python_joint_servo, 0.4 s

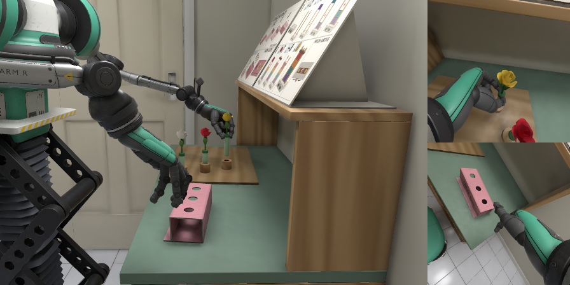R joints 2 76 -18 129 61 -57 12, 366 -251 901, -13 -8 -99, 84 53 -15, 0, tips 64 96 80, 21 63 125, -2 93 117, -13 90 122, -32 88 110. L joints -2 65 -13 104 56 -26 62, 507 323 889, 28 -60 -75, -90 -43 1, 7, tips 15 -30 124, 16 -59 125, 7 -44 65, -10 -41 58, -21 -40 52. Torso joints 313. Base. Camera 504 -777 1136, -4 97 -24, 100 4 1
right.servo_j([0.033, 1.326, -0.314, 2.253, 1.070, -0.986, 0.211])
right.gripper.move(0.000)
right.move_thumb(0.064, 0.096, 0.080)
right.move_index(0.021, 0.063, 0.125)
right.move_middle(-0.002, 0.093, 0.117)
right.move_ring(-0.013, 0.090, 0.122)
right.move_little(-0.032, 0.088, 0.110)
left.servo_j([-0.042, 1.140, -0.232, 1.817, 0.982, -0.451, 1.088])
left.gripper.move(0.007)
left.move_thumb(0.015, -0.030, 0.124)
left.move_index(0.016, -0.059, 0.125)
left.move_middle(0.007, -0.044, 0.065)
left.move_ring(-0.010, -0.041, 0.058)
left.move_little(-0.021, -0.040, 0.052)
torso.move(0.313)
base.move(0.000, 0.000, 0.000)

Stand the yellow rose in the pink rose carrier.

right.move_middle(-0.003, 0.092, 0.117)
right.move_little(-0.032, 0.091, 0.109)
left.servo_j([-0.025, 1.147, -0.230, 1.829, 0.992, -0.471, 1.090])
left.gripper.move(0.000)
left.move_thumb(0.016, -0.045, 0.119)
left.move_index(0.019, -0.045, 0.120)
left.move_middle(0.007, -0.045, 0.063)
left.move_ring(-0.011, -0.042, 0.057)
left.move_little(-0.021, -0.042, 0.051)
